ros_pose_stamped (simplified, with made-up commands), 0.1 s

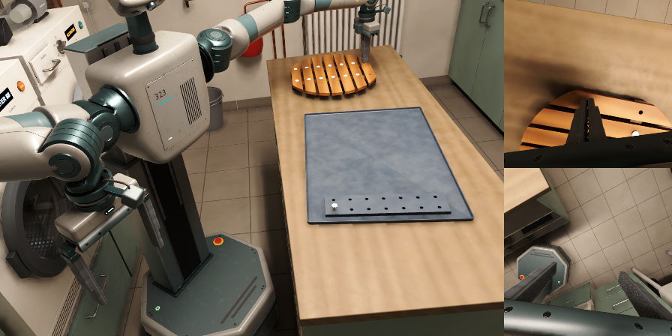R 403 -450 243, 0 0 -100, 0 -100 0, 128. L 301 929 53, 0 0 -100, 79 -62 0, 3. Base. Camera 901 -672 791, -51 62 -60, 82 56 -12
right_pose: {position: {x: 0.4029, y: -0.4500, z: 0.2429}, orientation: {x: -1.000, y: 0.000, z: 0.001, w: 0.000}}
right_gripper: {position: 0.1280}
left_pose: {position: {x: 0.3009, y: 0.9295, z: 0.0529}, orientation: {x: 0.900, y: 0.437, z: 0.000, w: 0.001}}
left_gripper: {position: 0.0031}
base: {forward: 0.0000, left: 0.0000, turn_left: 0.000}

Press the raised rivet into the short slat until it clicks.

right_pose: {position: {x: 0.4028, y: -0.4493, z: 0.2436}, orientation: {x: -1.000, y: 0.000, z: 0.001, w: 0.001}}
left_pose: {position: {x: 0.3015, y: 0.9299, z: 0.0539}, orientation: {x: 0.899, y: 0.437, z: 0.000, w: 0.002}}
left_gripper: {position: 0.0221}
base: {forward: 0.0000, left: 0.0002, turn_left: 0.000}
